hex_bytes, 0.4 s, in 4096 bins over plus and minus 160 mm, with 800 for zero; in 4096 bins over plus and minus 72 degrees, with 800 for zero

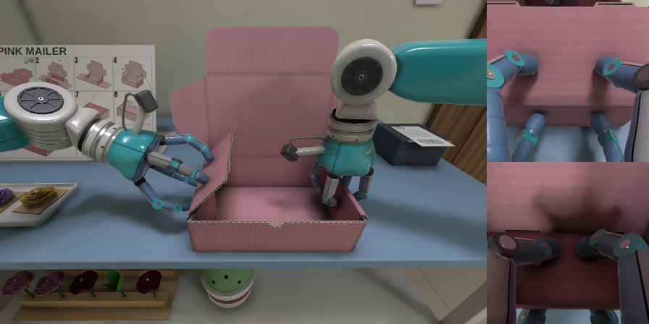R 169 251 278, 11 99 0, 69 -7 72, 11, tips 0 -18 119, 19 0 119, 0 7 119, -6 0 119. L -76 200 267, 87 49 0, 35 -62 -71, 67, tips 0 40 123, 41 0 123, 0 -41 123, -40 0 123. Base. Head 0 32. Camera 288, 0 53 85, 100 0 0

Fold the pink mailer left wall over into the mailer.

800800800800800800FFF8007F480080080D80D8008008008008008007EB7D08B4A0A6007FE7978008008007F480080880080D7FF8008007FF800800800800800
